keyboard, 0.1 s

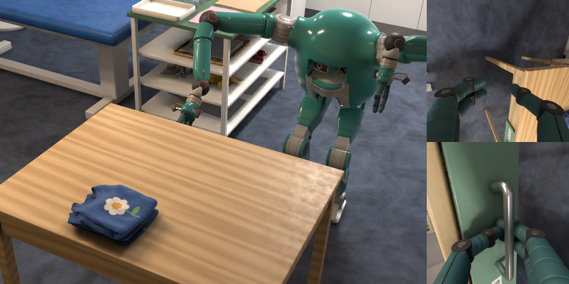R -111 1271 1974, -38 54 -75, 24 84 48, 0, tips 0 0 142, 12 6 146, -12 6 146. L 608 1052 1848, -19 91 -38, -41 -42 -81, 35, tips 0 27 145, 12 -26 147, -12 -26 146. Base. Camera 1978, 1 55 84, 100 -2 0

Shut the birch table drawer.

L> x1
